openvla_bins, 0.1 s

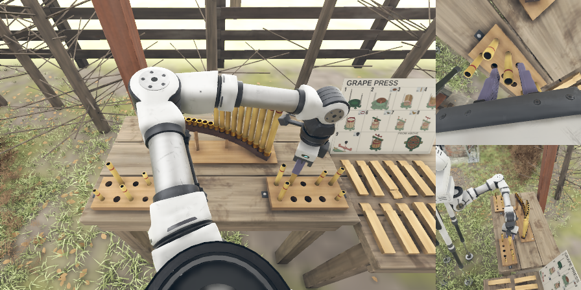R 243 61 611, 0 66 75, 48 -66 58, 34. Base. Head 0 49. Camera 631, 0 -66 -75

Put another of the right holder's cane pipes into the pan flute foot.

128 128 128 128 128 128 1 128 128 128 128 128
